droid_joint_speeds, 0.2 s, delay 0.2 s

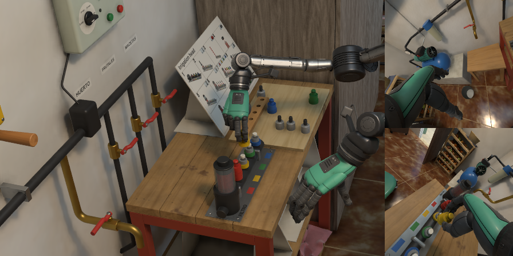R joints 51 32 -24 64 76 -89 -70, 574 -250 904, 2 1 -100, 21 98 2, 22, tips 15 29 124, 24 65 125, 6 65 124, -10 43 56, -22 42 51. L joints 54 86 -36 132 67 -81 55, 428 305 1075, 0 0 -100, -99 -17 0, 96, tips 15 12 123, 21 -106 124, 4 -106 125, -13 -107 122, -28 -104 102. Torso joints 286. Base. Camera 594 1346 1970, 7 -84 -54, -99 -1 -11

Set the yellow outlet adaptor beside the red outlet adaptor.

[0.00, -0.05, -0.02, -0.09, -0.02, 0.04, -0.07, 0.93, 0.000, 0.000, 0.000, 0.000, 0.000, 0.000, 0.000, 0.000, 0.000, 0.000, 0.000, 0.000, 0.000, 0.000, 0.000, 0.00, 0.00, 0.00, 0.00, 0.00, 0.00, 0.00, 0.00, 0.000, 0.000, 0.000, 0.000, 0.000, 0.000, 0.000, 0.000, 0.000, 0.000, 0.000, 0.000, 0.000, 0.000, 0.000, 0.000, 0.000, 0.000, 0.00]
